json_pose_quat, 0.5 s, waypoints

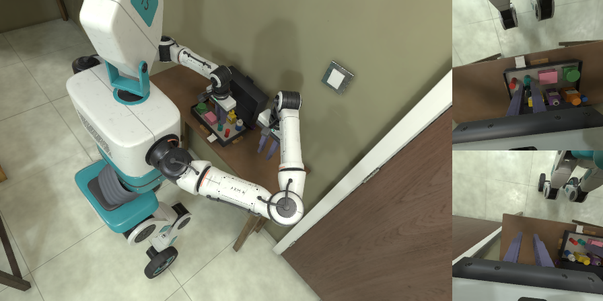R 368 -334 197, 0 0 -100, 4 100 0, 30. L 420 -66 99, 17 -1 -99, 7 100 0, 17. Base. Camera -204 -559 980, 48 33 -81, 71 -69 14
{"right": {"position": [0.368, -0.334, 0.197], "rotation": [0.001, 0.021, 1.000, 0.000], "gripper": 0.030}, "left": {"position": [0.420, -0.066, 0.099], "rotation": [0.083, 0.036, 0.996, -0.004], "gripper": 0.017}, "base": [0.000, 0.000, 0.000]}

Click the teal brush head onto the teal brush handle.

{"right": {"rotation": [0.000, 0.021, 1.000, 0.000]}, "left": {"position": [0.421, -0.067, 0.093], "rotation": [0.084, 0.037, 0.996, -0.007], "gripper": 0.000}}
